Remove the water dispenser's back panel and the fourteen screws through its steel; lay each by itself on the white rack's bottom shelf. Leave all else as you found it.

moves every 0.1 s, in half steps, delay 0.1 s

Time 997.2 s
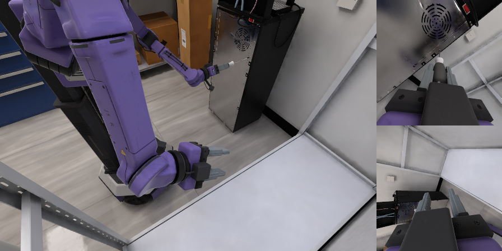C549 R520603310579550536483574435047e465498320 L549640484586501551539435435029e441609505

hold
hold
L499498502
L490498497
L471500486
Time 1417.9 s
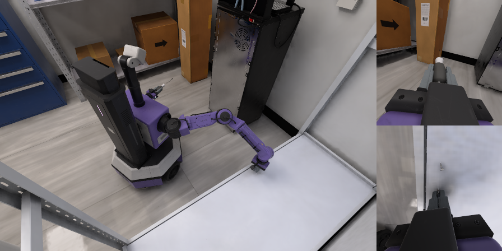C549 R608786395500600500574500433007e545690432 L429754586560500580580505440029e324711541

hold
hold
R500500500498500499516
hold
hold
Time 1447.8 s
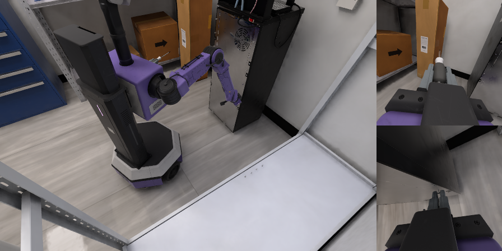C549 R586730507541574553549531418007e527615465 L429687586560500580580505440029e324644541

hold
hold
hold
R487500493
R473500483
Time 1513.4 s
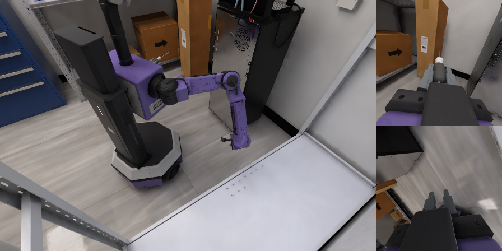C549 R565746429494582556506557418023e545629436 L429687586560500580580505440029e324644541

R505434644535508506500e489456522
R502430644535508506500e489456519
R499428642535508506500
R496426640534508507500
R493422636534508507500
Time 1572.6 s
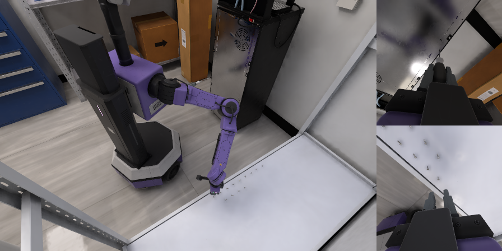C549 R529764351500600500494500400023e544651410 L505727561586499551456551574029e384688537

L497498498502500501500
L498498499528500515500
L498500499560500533500e498502499
L500500500587500550500
L500500500608500563500
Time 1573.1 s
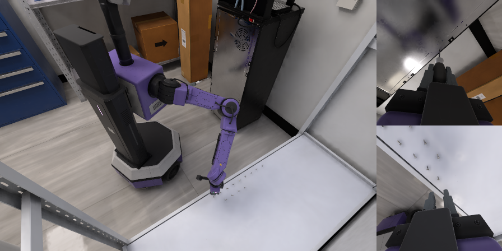C549 R529764350500600500493500400023e544651410 L505727561586499551457555572029e384687537

L500498500616500569500e499500502
L500498500620500569500
L500500500620500569500e498500499
L500500500620500569500
L500500500620500569500e498500499
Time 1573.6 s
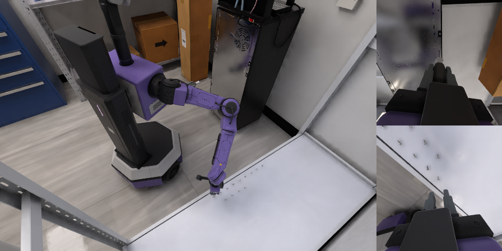C549 R529764351500600500494500400023e544651410 L505727561586499551451469582029e384687538

L502500501622500570500
L500500500622500570500
L500500500622500570500e499500502
L500500500620500569500
L500498500620500569500
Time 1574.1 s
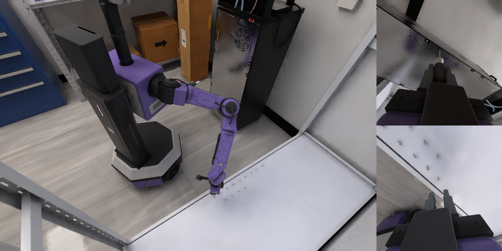C549 R529764351500600500494500400023e544651410 L505727561587500550485404525029e384687538

L500498500620500569500e499500502
L500498500622500570500
L500500500622500570500
L500498500622500570500e501500498
L500500500620500569500
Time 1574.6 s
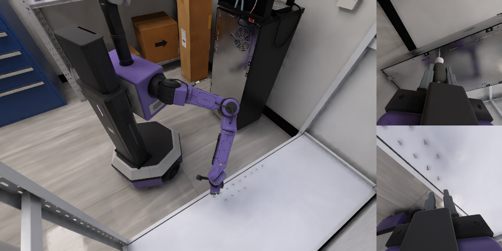C549 R529764351500600500494500400023e544651410 L505727561586501550531421447029e384687538

L500498500620500569500
L500500500620500569500e503500500
L500498500622500570500
L500498500622500570500
L500498500622500570500e503500502
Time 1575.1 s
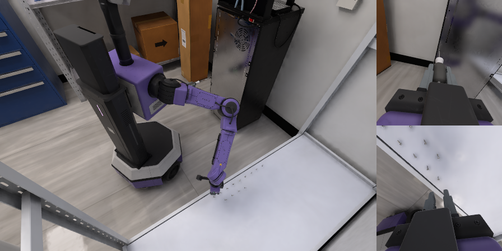C549 R529764351500600500494500400023e544651410 L505727561586501551551504414029e384686538

L502500501617500567500
L503500502596500555500
L506500505568500539500
L505498504540500524500
hold
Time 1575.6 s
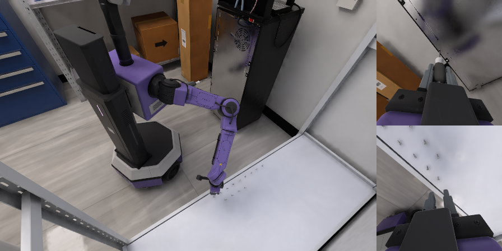C549 R529764351500600500494500400023e544651410 L505727561586500552533577445029e385686539

L503498502
hold
hold
hold
L505500504460500476500e502504494
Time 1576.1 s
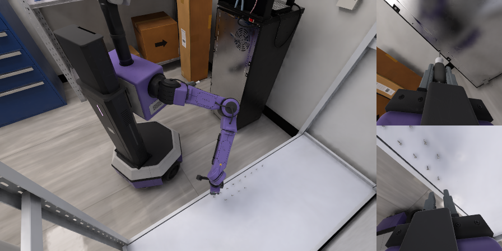C549 R529764351500600500494500400023e544651410 L505727561586500552528583452029e385686539

L506498505421500453500
L506498505387500434500e502504494
L506498505373500426500e501504496
L506498505370500424500e501504496
L506498505368500423500e502502497
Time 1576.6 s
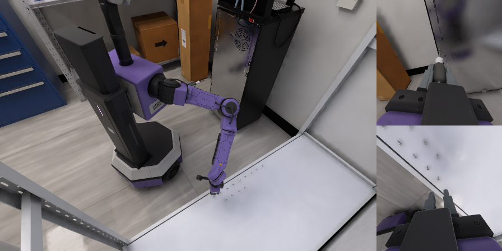C549 R529764351500600500494500400023e544651410 L505727561586501551549532418029e385686539

L506498505368500423500e504502498
L506498505367500421500e504500498
L506498505367500421500e504502498
L506498505367500421500e504500498
L506498505368500423500e504502498
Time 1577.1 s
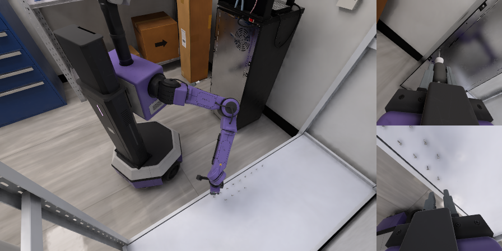C549 R529764351500600500494500400023e544651410 L505727561586501551539435435029e384687538

L506498505368500423500e504500498
L506498505367500421500e504500498
L505498506367500421500e504500498
L505498506366500423500e504500498
L505498506367500424500e504500498
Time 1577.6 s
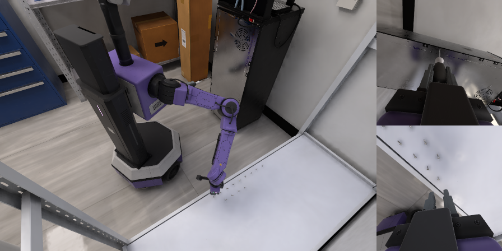C549 R529764351500600500494500400023e544651410 L505727561586500550497400505029e384687538

L506498505367500424500e504502498
L506500505367500424500e505502496
L506498505366500423500e505502496
L506500505366500423500e506500499
L506500505366500423500e506500499
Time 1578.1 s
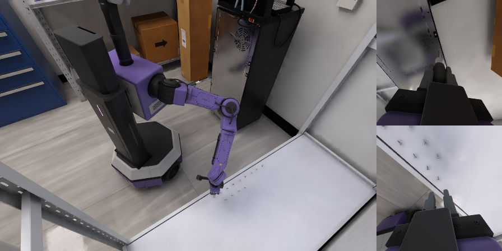C549 R529764351500600500494500400023e544651410 L505727561586499551453463580029e384688537

L506500505367500424500e506500499
L506500505367500424500e506500499
L505498504375500427500e503500500
L502498501413500450500
L498498499460500476500
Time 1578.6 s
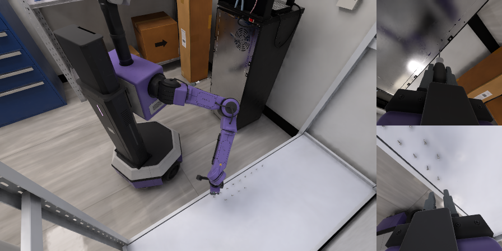C549 R529764351500600500494500400023e544651410 L505727561586499551459558570029e384688537

L497498498502500501500
L498500499530500517500
L498500499561500534500e498500499
L500500500587500550500
L500500500606500562500e498500499
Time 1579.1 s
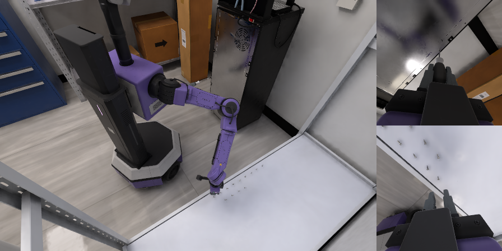C549 R529764351500600500493500400023e544651410 L505727561586499551455549575029e384688537

L500498500614500567500
L500498500620500569500e497500500
L500500500620500569500
L500500500622500570500
L500500500622500570500e499498502
